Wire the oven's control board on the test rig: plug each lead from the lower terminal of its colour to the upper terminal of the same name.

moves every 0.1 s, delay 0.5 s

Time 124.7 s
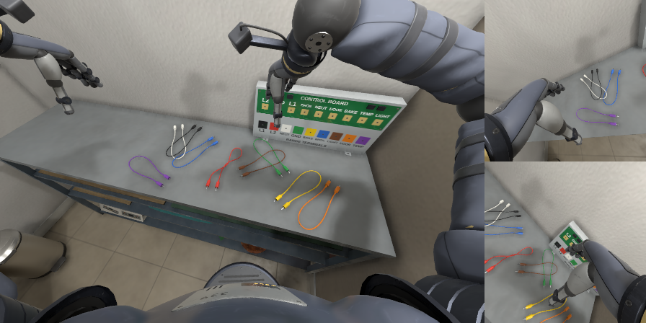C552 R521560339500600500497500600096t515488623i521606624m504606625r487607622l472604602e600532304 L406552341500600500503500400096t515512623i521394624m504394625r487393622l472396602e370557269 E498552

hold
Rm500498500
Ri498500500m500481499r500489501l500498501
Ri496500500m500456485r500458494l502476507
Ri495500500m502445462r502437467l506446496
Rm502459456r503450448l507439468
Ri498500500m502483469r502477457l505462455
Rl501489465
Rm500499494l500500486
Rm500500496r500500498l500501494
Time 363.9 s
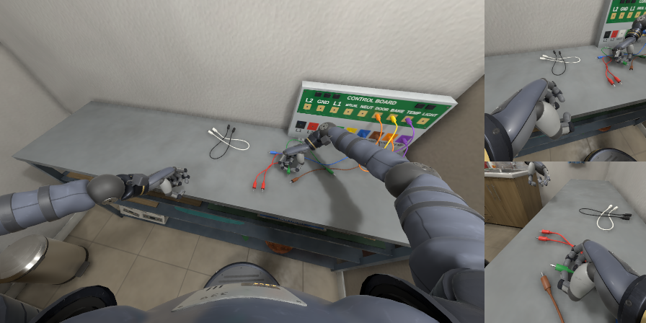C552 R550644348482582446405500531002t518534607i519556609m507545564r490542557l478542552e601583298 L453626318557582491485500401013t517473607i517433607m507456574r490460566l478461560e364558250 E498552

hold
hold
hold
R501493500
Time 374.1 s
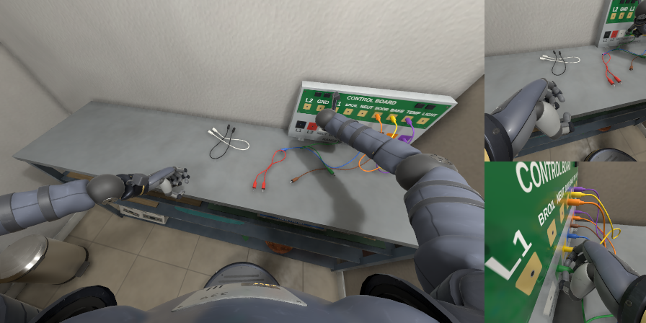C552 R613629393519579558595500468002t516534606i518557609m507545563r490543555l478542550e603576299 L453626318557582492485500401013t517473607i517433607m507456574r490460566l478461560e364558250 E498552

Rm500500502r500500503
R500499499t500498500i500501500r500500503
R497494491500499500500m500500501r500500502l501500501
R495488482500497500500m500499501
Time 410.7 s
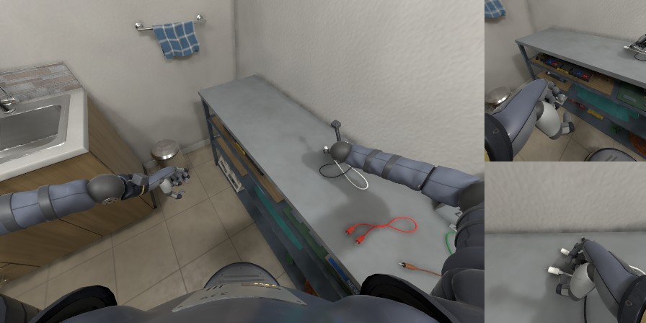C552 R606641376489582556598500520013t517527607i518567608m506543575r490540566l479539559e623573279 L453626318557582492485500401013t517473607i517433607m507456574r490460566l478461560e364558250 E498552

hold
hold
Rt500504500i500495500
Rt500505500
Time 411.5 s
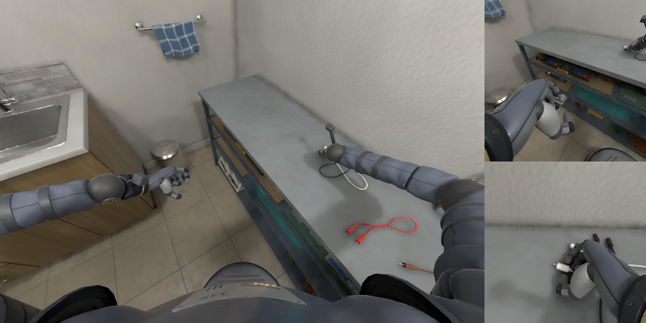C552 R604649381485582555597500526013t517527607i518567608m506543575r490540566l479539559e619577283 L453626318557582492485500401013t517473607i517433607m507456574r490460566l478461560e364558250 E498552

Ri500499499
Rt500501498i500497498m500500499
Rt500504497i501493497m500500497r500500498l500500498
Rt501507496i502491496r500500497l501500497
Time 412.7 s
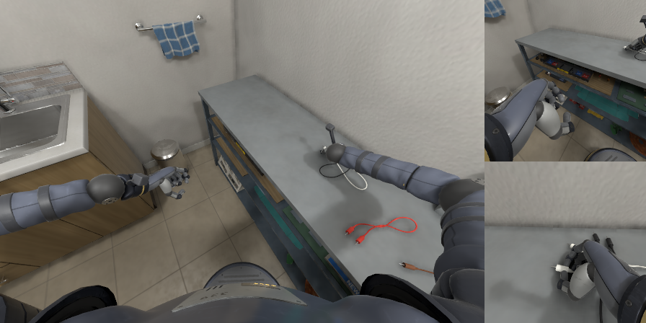C552 R604649381485582555597500526001t518533606i519557608m506543570r490540563l479540556e619577283 L453626318557582492485500401013t517473607i517433607m507456574r490460566l478461560e364558250 E498552

R500492500t504528479i505474477m500501498r500501498l500501499e502493501
R500489500t503525483i505476481m500500497r500501498l500501498
R500485500t502521487i505479485m500500497r500501497
R500484500t502516490i504483488m500501497l500501498
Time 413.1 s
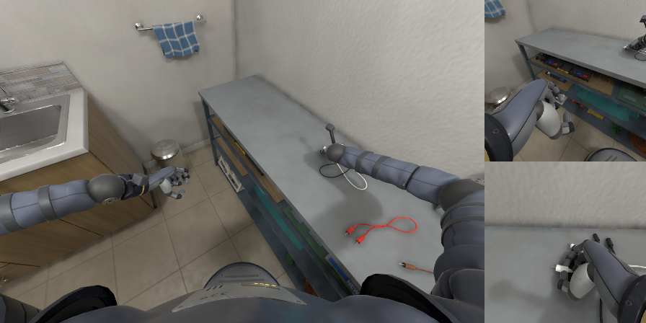C552 R604649381485582555597500526001t518533607i520556609m506543567r491540559l479540553e619577283 L453626318557582492485500401013t517473607i517433607m507456574r490460566l478461560e364558250 E498552

R500485500t501515491i503484489m500501499r500501499
R500488500r500502500l500501500
R500492500
hold
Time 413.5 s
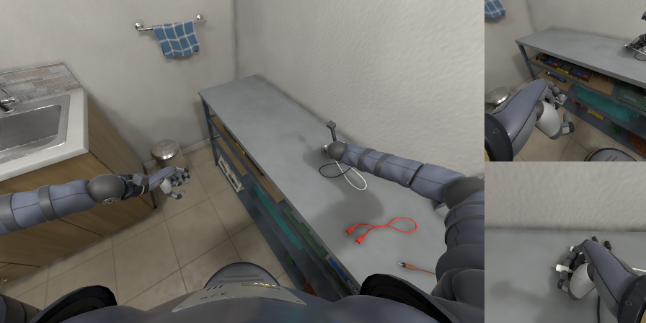C552 R604645381485582555597500526001t518534607i518556609m506544563r490542557l478541551e620575283 L453626318557582492485500401013t517473607i517433607m507456574r490460566l478461560e364558250 E498552

R501499500
hold
hold
hold
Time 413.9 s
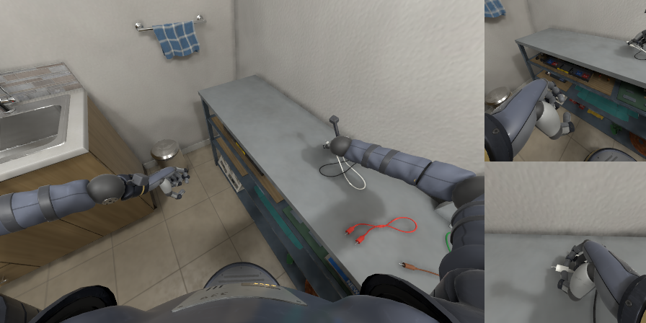C552 R604640381485582555597500526002t518534607i519556609m506545561r490543555l478542550e622573282 L453626318557582492485500401013t517473607i517433607m507456574r490460566l478461560e364558250 E498552

hold
R500493497
R500485495
R501477490
R501473484500501500500
R502468479500503500500
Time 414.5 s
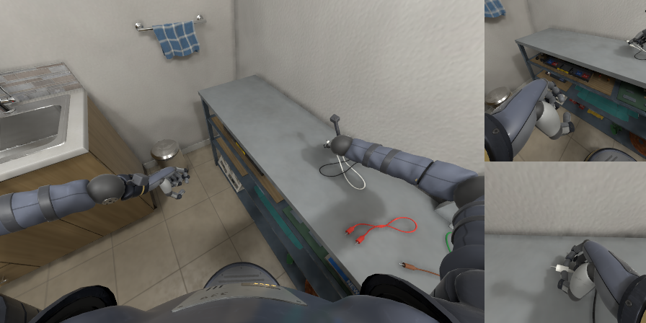C552 R604639381485582555597500526002t517534607i519556609m506545562r490544556l478543550e622573281 L453626318557582492485500401013t517473607i517433607m507456574r490460566l478461560e364558250 E498552

R504466476500505500500t503517490i503483488m500500501e513483484
R505466473500508500500t503520488i504480486e512483484
R505467471500510500500t503522485i504478483e510486485
R506469470499511500500t503525483i506476481
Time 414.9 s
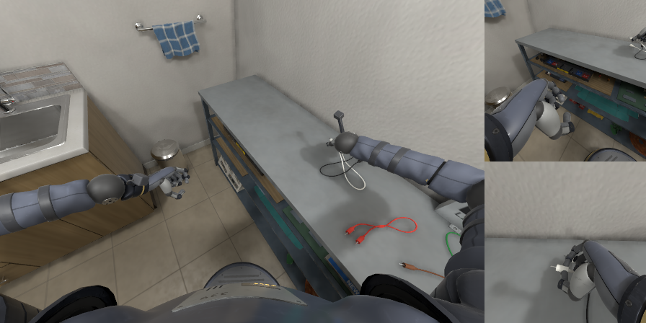C552 R605633379485582555597500526002t517534607i519556609m506545562r490544556l478543550e624570279 L453626318557582491485500401013t517473607i517433607m507456574r490460566l478461560e364558250 E498552

R507470469499511500500t504527480i507474478
R509471468500511500500t504529478i507472475
R510473467500511500500
R511475467499511501500
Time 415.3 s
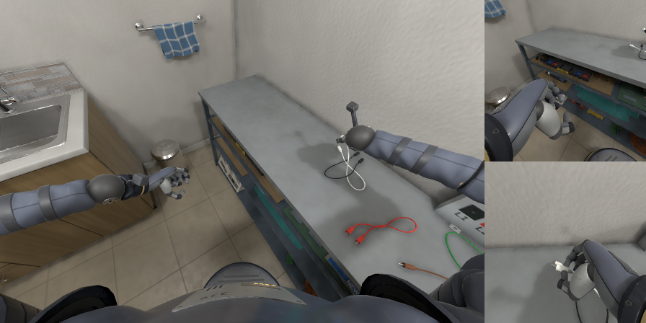C552 R606617367491582557599500516002t518534607i518556609m506545562r490544556l478543550e630564272 L453626318557582491485500401013t517473607i517433607m507456574r490460566l478461560e364558250 E498552

R512476466499511501500
R513478465499511500500
R514479465500511500500
R516481464500511500500
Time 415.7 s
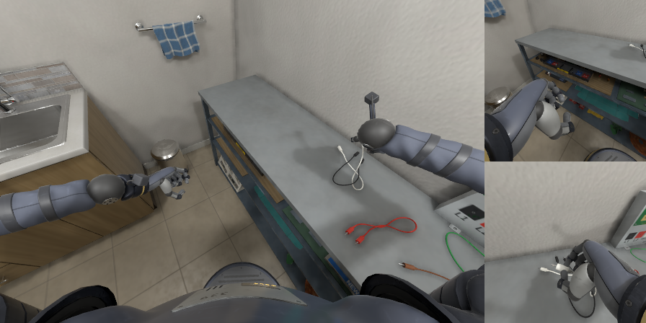C552 R610605354500582557600500500001t519534607i518556609m506545562r490544556l478543550e634559265 L453626318557582491485500401013t517473607i517433607m507456574r490460566l478461560e364558250 E498552

R518483464499511500500
R519486464499511500500
R520489464499511500500
R521492464500511500500t503527480i507473476
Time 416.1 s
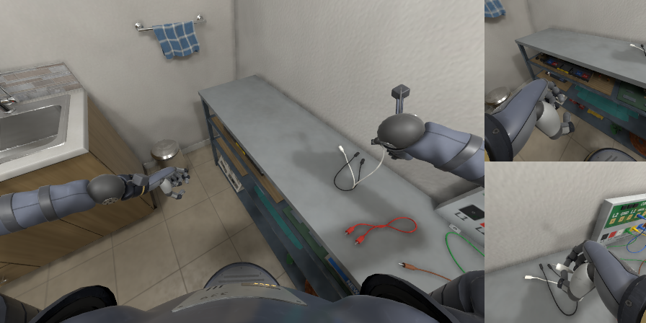C552 R615595339509582556599500484001t519535607i518557609m506545562r490544556l478543550e637555256 L453626318557582491485500401013t517473607i517433607m507456574r490460566l478461560e364558250 E498552

R523494463500511500500t502524483i506475480m500500499r499500499e501493465
R524497464499511500500t502520487i505479484m500501498r499501498l500500499e499495465
R525499465499511500500t501516491i504482488
R525503466499511500500t501514492i504484489
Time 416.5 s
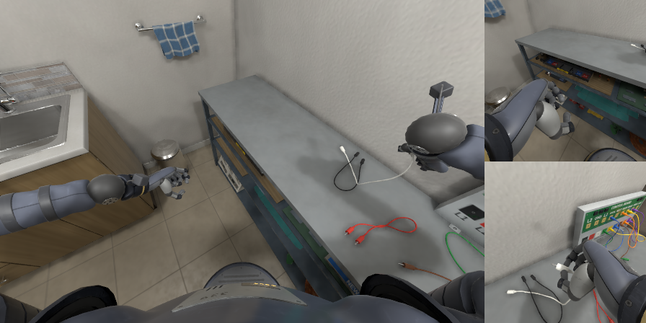C552 R623588323518583554595500469001t519535607i518557609m506545562r490544556l478543550e639551245 L453626318557582491485500401013t517473607i517433607m507456574r490460566l478461560e364558250 E498552

R526505467500511500500m500499501r500500501l501500501
R527508468500511500500
R528510469499511500500
R529513471499511500500
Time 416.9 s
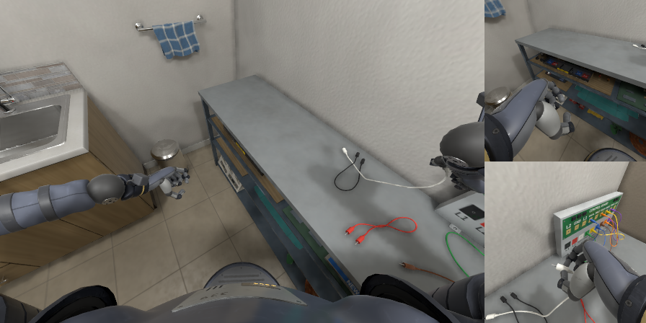C552 R632585310525583551589500455001t518534607i518556609m506546561r490544555l478543550e639548230 L453626318557582491485500401013t517473607i517433607m507456574r490460566l478461560e364558250 E498552

R529516472500511500500
R529518474500511500500e493497483
R529519476500511501500e495499487
R529521477500511500500m500500501r500499500l500499500e496500491
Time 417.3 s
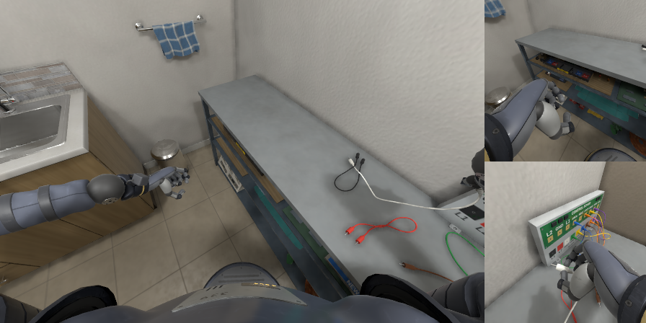C552 R645588293534583545580500440002t518534607i518556609m506545562r490544555l478543550e636544215 L453626318557582492485500401013t517473607i517433607m507456574r490460566l478461560e364558250 E498552

R529523479500511500500t501517490i504483488
R529525481499511500500
R529526482499511500500t501518489i504482487
R529528484500510500500t502521487i505479484
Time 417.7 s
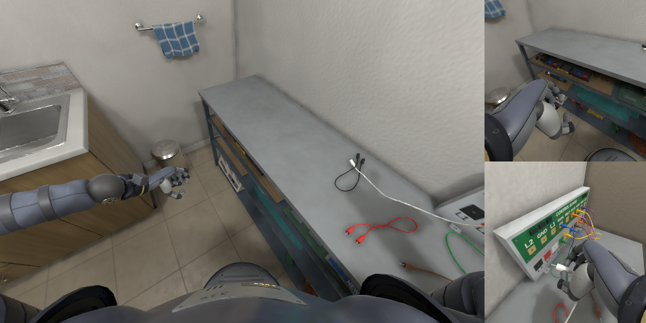C552 R656594283540583539570500429002t518534607i518556609m506545562r490544556l478543550e633541205 L453626318557582492485500401013t517473607i517433607m507456574r490460566l478461560e364558250 E498552

R528529486500509500500t503524484i506477481
R528530488500506500500t503526482i506475479
R527531490500504500500t503528479i507473476e505508511
R525529493t503529478i507472475e505512511
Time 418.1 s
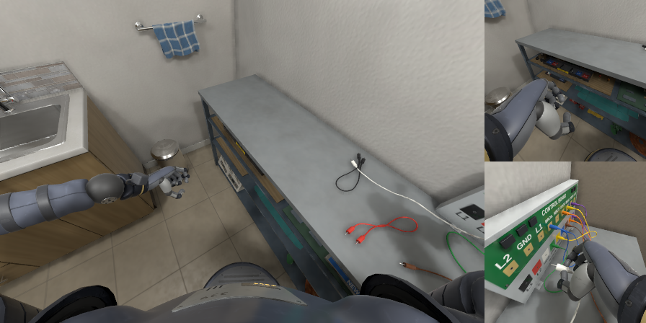C552 R671605272546583531556500417002t518534607i518556609m506545563r490543556l478542551e632541203 L453625318557582492485500401013t517473607i517433607m507456574r490460566l478461560e364558250 E498552

R521526497e504510509
R516520500i508472474e504508511
R510513502e503508508
R504506501
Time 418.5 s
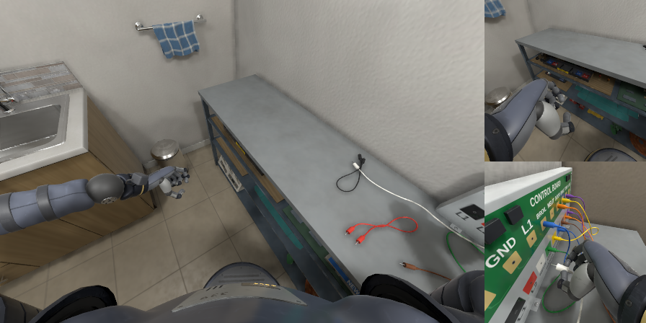C552 R682616267549583526547500412001t518534607i518556609m506545563r490543556l478542551e634542207 L452625318557582492485500401013t517473607i517433607m507456574r490460566l478461560e364558250 E498552

Rt503525482i507474478m500500499
Rt502522486i506477482m500501498r500501498l500501499
R500499500t501518489i504480486
Rt501514492i504484489r500501499
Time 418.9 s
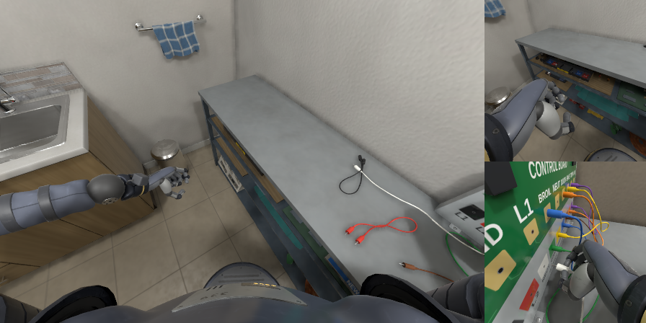C552 R692629265549583525546500411001t518535607i518557609m506545563r490543556l478542551e636547212 L452626318557582492485500401013t517473607i517433607m507456574r490460566l478461560e364558250 E498552

Rm500500501
hold
Rm500499501r500500501l501499501
hold
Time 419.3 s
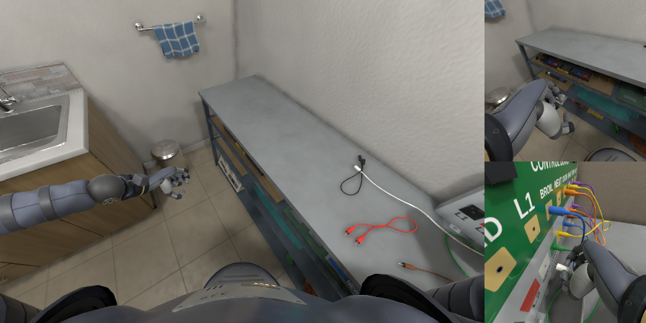C552 R692630265549583525546500411001t518535607i518556609m506546561r490543555l477542550e636548213 L453626318557582492485500401013t517473607i517433607m507456574r490460566l478461560e364558250 E498552

R500500500
R501503502500500501500
R502506505
R503505506
R504502505
R504500502
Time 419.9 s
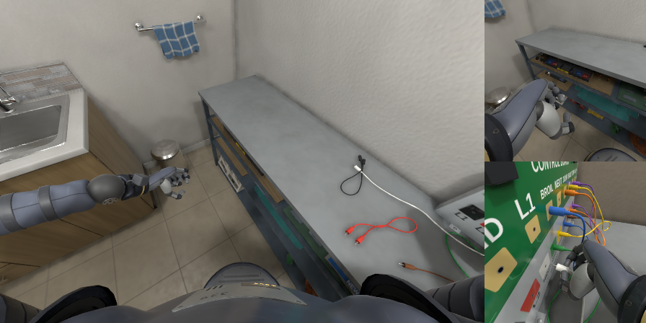C552 R693630265549583525546500411002t518534607i518556609m506545562r490544555l478542550e636548213 L453626318557582492485500401013t517473607i517433607m507456574r490460566l478461560e364558250 E498552

R503499501
R502499501
R503499502t501518490i504482487m500500501
Rt502521487i505479484
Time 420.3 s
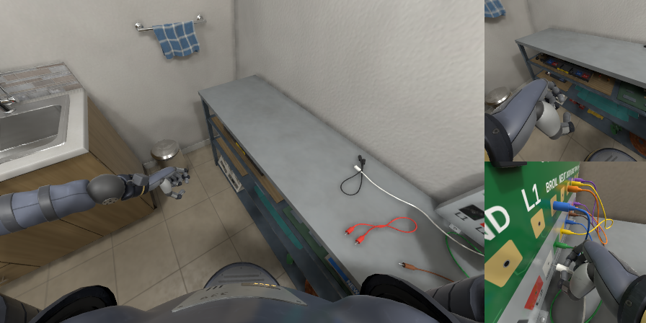C552 R693632267549584525546501411002t518534607i518556609m506545562r490544555l478542550e637549215 L453626318557582492485500401013t517473607i517433607m507456574r490460566l478461560e364558250 E498552

R502500502500500500500t503523485i506477482
Rt504526483i507475479
Rt504528480i507473476
R502500501t504529478i507472474
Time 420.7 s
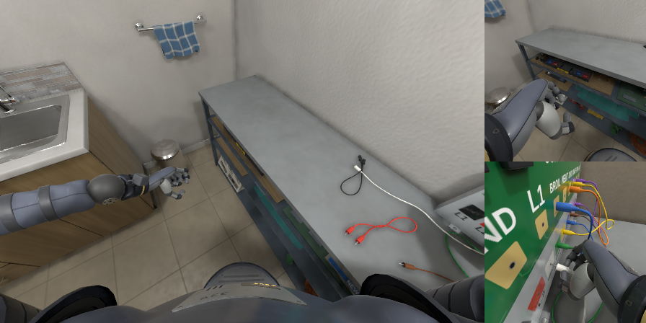C552 R695632267548584525546500411002t518534607i518556609m506545562r490544555l478542550e637549216 L453626318557582492485500401013t517473607i517433607m507456574r490460566l478461560e364558250 E498552

hold
hold
hold
R500500500
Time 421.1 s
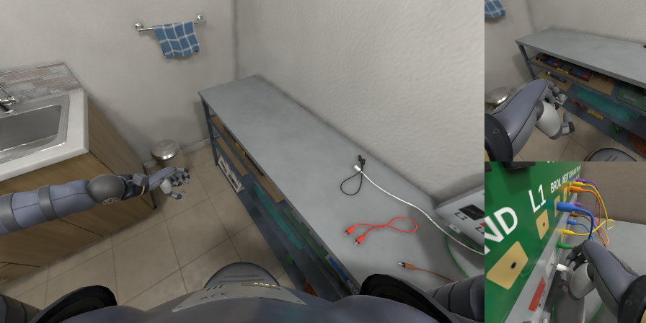C552 R695632268548584525545500411001t517534607i518556609m506545563r490544555l478542550e637549216 L453626318557582492485500401013t517473607i517433607m507456574r490460566l478461560e364558250 E498552

R497500498
R495500497t504526480i507472475
R495499496t503523484i506475479m500500499r500500499e499502495
Rt503519488i505478484m500501497r500501498l500501499e499503496
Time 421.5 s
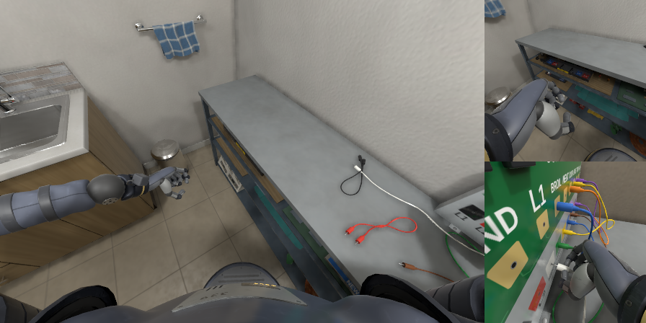C552 R695632268548584525546500411001t517535607i518557609m506545563r490544555l478542550e637549216 L453626318557582492485500401013t517473607i517433607m507456574r490460566l478461560e364558250 E498552

R499500499t502515491i504482487m500501498
Rt502513492i504483489r499500500
Rt501514492m500499501r500500501l501500501
hold
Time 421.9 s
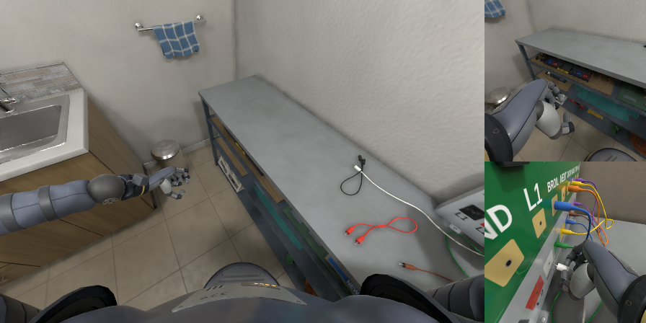C552 R693632267548584525546500411001t517535607i518557609m506545563r490544555l478542550e637549215 L452626318557582492485500401013t517473607i517433607m507456574r490460566l478461560e364558250 E498552

hold
hold
R500500501
R502500503
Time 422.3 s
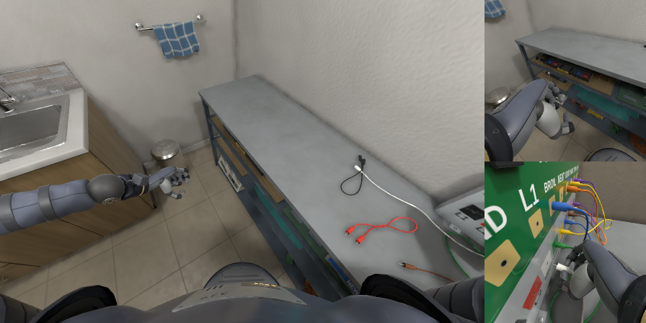C552 R693631266548584525545500411002t518534607i518556609m506546561r490544554l477543549e636549214 L453626318557582491485500401013t517473607i517433607m507456574r490460566l478461560e364558250 E498552

R503500503
R503500503
R503499502
R503499501
R503500501
Rt502518490i504482487m500500501r500499500l500499500
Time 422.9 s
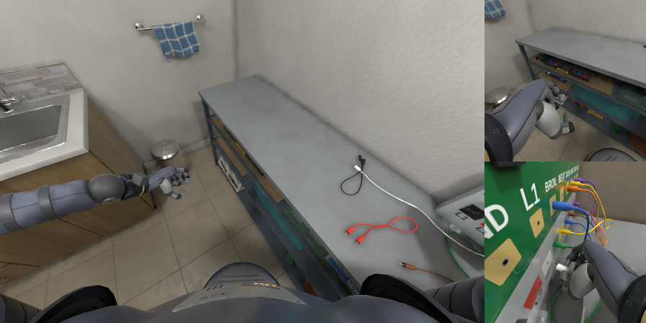C552 R693632267548584525546500411001t518534607i518556609m506545561r490544555l478543550e637549215 L453626318557582492485500401013t517473607i517433607m507456574r490460566l478461560e364558250 E498552

Rt503521487i505479484
Rt503523485i505477482
Rt504526483i507475479
Rt504528480i507473476
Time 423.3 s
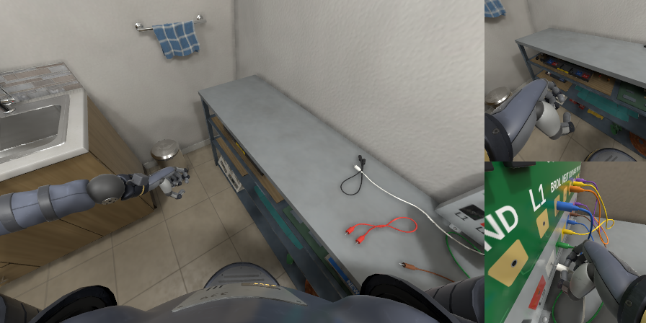C552 R694631268548584525546500411001t518534607i518556609m506545561r490544555l478543550e637549216 L453626318557582492485500401013t517473607i517433607m507456574r490460566l478461560e364558250 E498552

Rt504529479i507472475
hold
hold
R500500500
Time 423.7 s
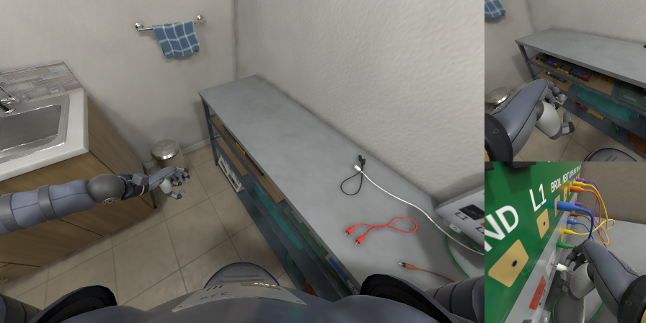C552 R695632268548584525546500411001t517534607i518556609m506545562r490543555l478542550e637549216 L453626318557582492485500401013t517473607i517433607m507456574r490460566l478461560e364558250 E498552

R497500498
R495500496t504527480i507472476
R494499496t504523484i506475480m500501499r499501499l500501500
R495499497t503519488i505478484m500501498r499501498l500501499
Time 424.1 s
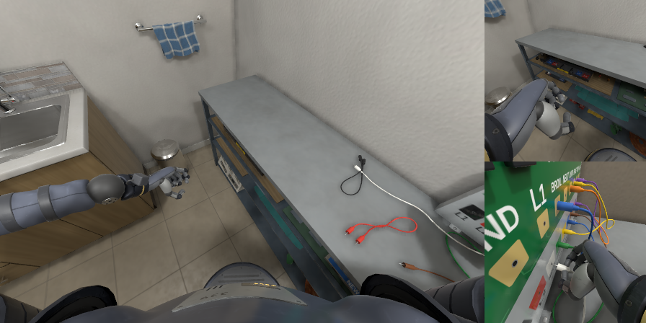C552 R695632268548584525546500411001t517535607i518557609m506545562r490543555l478542550e637549216 L453626318557582492485500401013t517473607i517433607m507456574r490460566l478461560e364558250 E498552

R498500499t502515491i504482488
Rt502514492i504484489r500500499
Rt501514492m500499501r500500501l501500501
hold
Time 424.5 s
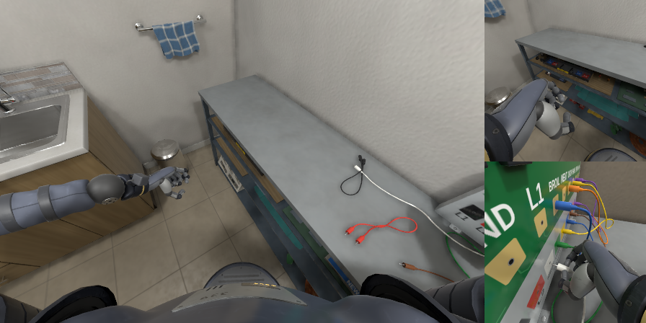C552 R694632267548584525546500411001t517535607i518557609m506545562r490543555l478542550e637549215 L452626318557582492485500401013t517473607i517433607m507456574r490460566l478461560e364558250 E498552

hold
hold
R501498502
R502496503
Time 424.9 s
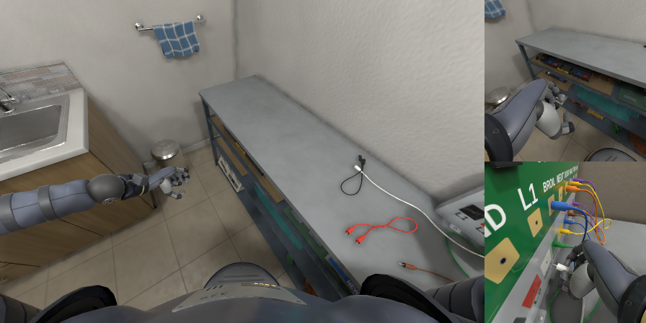C552 R692632266549584525545500411002t518534607i518556609m506546560r490544554l477543549e637549214 L453626318557582492485500401013t517473607i517433607m507456574r490460566l478461560e364558250 E498552

R504497504
R504498503
R504499502
R503500501
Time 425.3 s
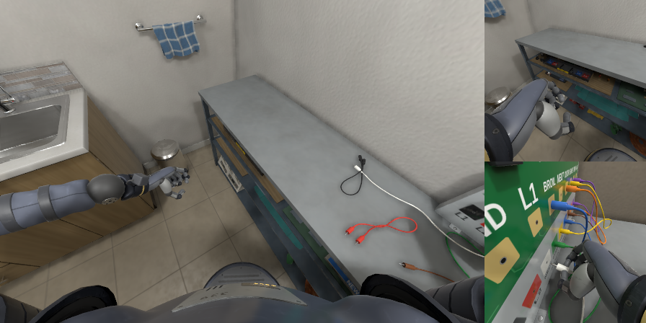C552 R692632267548584525546500411001t518534607i518556609m506545562r490544555l478543550e637549214 L453626318557582492485500401013t517473607i517433607m507456574r490460566l478461560e364558250 E498552

R502500501
R501500501
R501500501
Rt501516491i504483488m500500501l500499500
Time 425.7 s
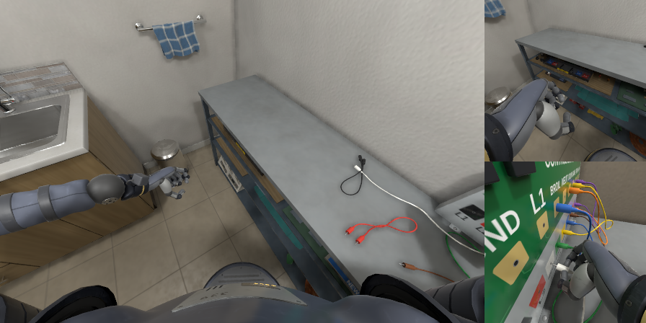C552 R694630268548584525545500411001t518534607i518556609m506545562r490544555l478543550e637549215 L453626318557582492485500401013t517473607i517433607m507456574r490460566l478461560e364558250 E498552

Rt502519488i505480485
Rt502522486i505478483
Rt503524484i506476480
Rt504527481i507474477
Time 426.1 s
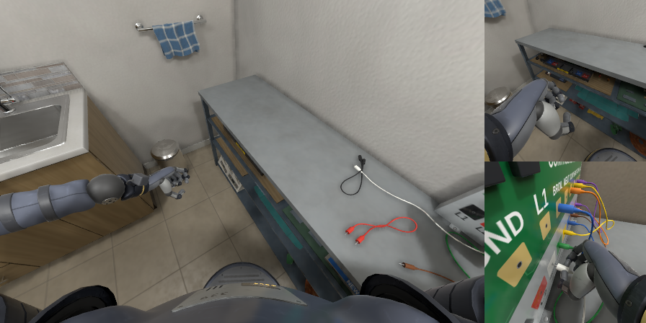C552 R694631268548584525545500411001t518534607i518556609m506545562r490544555l478543550e637549216 L453626318557582492485500401013t517473607i517433607m507456574r490460566l478461560e364558250 E498552

Rt504529478i508472474
hold
Rt503527480i507473476
R502498500500498500500t503525483i506474479
R503496500500497500500t503523484i506476480
R504496501500496500500t503522485i506477481
R505496502500496499500t503521486i506477482
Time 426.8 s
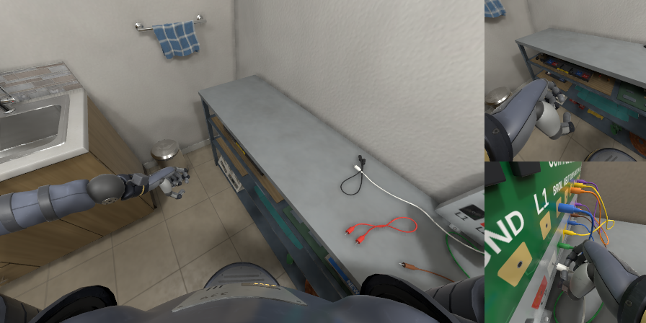C552 R695631268548584525546500411001t518535607i518557609m506545562r490544555l477542550e637549216 L453626318557582492485500401013t517473607i517433607m507456574r490460566l478461560e364558250 E498552

R505497503501498498500t502521487i505478483
R505499504501500498500t502520487
R506499506502502497500
R507499506503502496500i505479484
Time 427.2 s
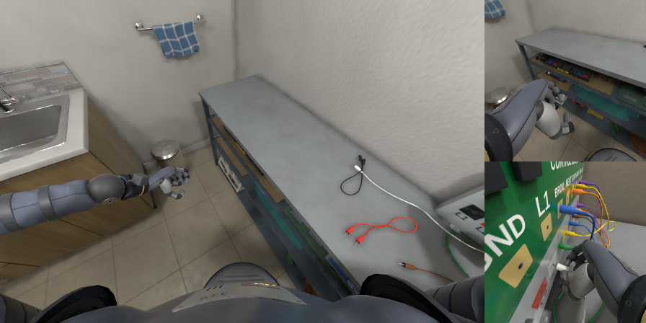C552 R695630268547584526548501412001t518535607i518557609m506545563r490544555l477542550e637549215 L453626318557582492485500401013t517473607i517433607m507456574r490460566l478461560e364558250 E498552

R507500506502502496500e502505504
R506500506t504519488e502506503
R506500506501501499500e501504505
R507501506e501501505
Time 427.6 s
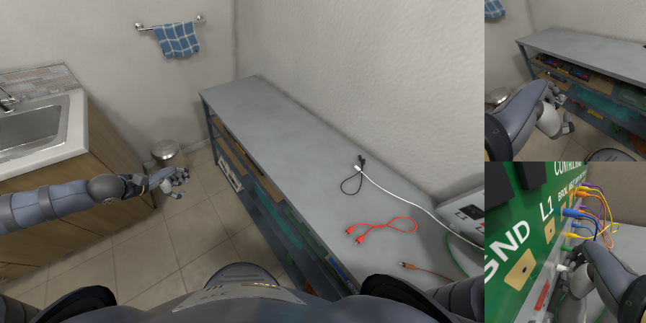C552 R697629269549583528550500413001t516535607i518557609m506545563r490544555l477542550e637549215 L453626318557582492485500401013t517473607i517433607m507456574r490460566l478461560e364558250 E498552

Re501501504
R506501506
hold
hold
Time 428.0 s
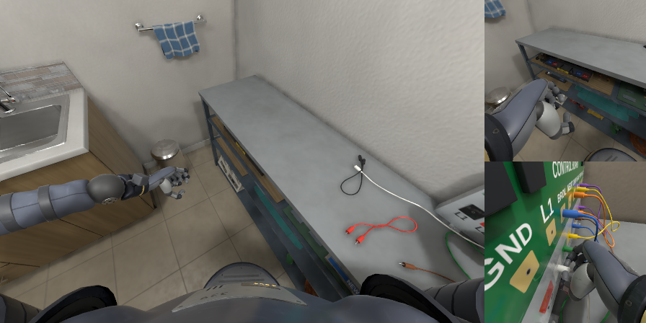C552 R698629270553580528547500412001t515534606i518557609m506545563r490544555l477542550e638550216 L453626318557582492485500401013t517473607i517433607m507456574r490460566l478461560e364558250 E498552

hold
Rt505518489i505480486
Rt505516491i504482488
Rt504514492i503484489
Rt504513493i503485490
R504501504t504512494i503485491
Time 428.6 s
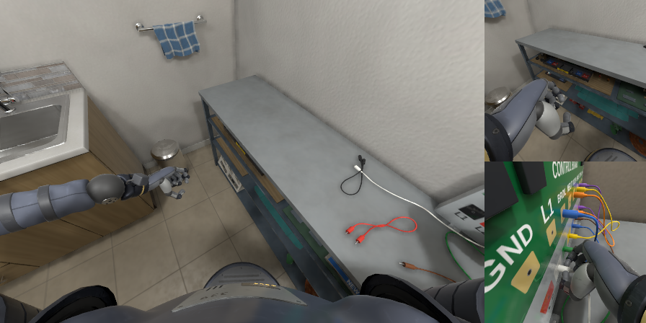C552 R699629270553580528547500412001t515535606i518557610m506545563r490544555l477542550e638550217 L453626318557582492485500401013t517473607i517433607m507456574r490460566l478461560e365558251 E498552

R502501503t503508496i501489493
R501501503t501503499i500496498
Rt500499500i501501500
Rt500497500i501502500
Rt500496501i501503500
Rt500495500i500504500
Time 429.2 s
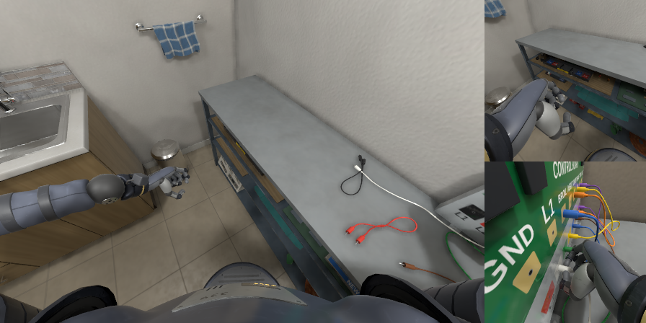C552 R699629270553580528547500412001t515535606i518557610m506545563r490544555l477542550e637550217 L453626318557582492485500401013t517473607i517433607m507456574r490460566l478461560e364558250 E498552

Rt501497500i499507499m500499505r500498504l501499504
Rt502499500i499506498m500498507r500496505l501499503
R498499499t502498500i498504498m500499508r500499504l501498506
R491493497i499501499m500500506r501498504l500499502
